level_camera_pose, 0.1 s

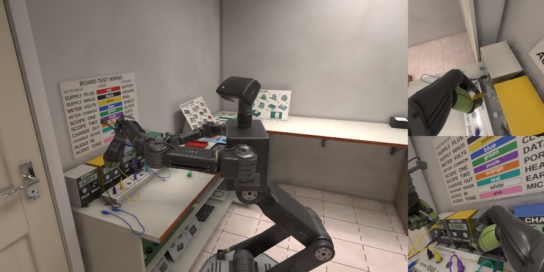R -379 526 1258, -57 45 -69, -81 -42 40, 12, tips 15 27 124, 15 66 126, 7 43 74, -10 40 66, -21 39 59. L -453 506 1109, -25 87 42, 30 -35 89, 2, tips 16 -34 124, 16 -57 125, 6 -45 63, -10 -43 56, -22 -42 51. Base. Camera 665, -1 32 95, 100 2 0
R405631565443545431419458540012t500500500i500500500m500500500r500500500l500500500 L387627527475587542530465589002t500500500i500500500m500500500r500500500l500500500 B500500500

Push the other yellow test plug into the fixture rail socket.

R404632564443545431418458540013 L386627527475587542529465589000t501491498i501508498
